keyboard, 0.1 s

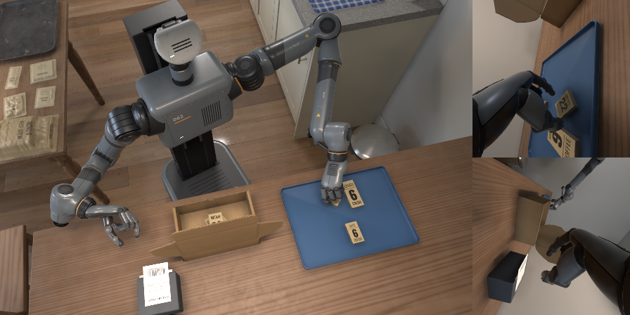R -353 1000 270, 48 34 -81, 87 -15 46, 20, tips 17 22 124, 26 71 125, 6 44 75, -13 40 67. L 311 1104 443, 39 87 -31, 51 8 86, 34, tips 17 -12 123, 27 -80 125, 6 -44 75, -13 -40 66. Base. Camera 1147, -2 88 47, 100 3 0

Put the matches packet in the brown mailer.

R> x1 L> f6 x1
